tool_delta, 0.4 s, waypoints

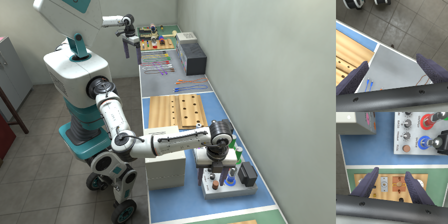R 152 703 425, 1 100 0, 100 -1 -1, 70. L -248 634 1326, 0 100 0, -69 0 72, 128. Base. Camera 916, -1 64 77, 100 1 0

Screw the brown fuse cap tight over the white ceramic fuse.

done
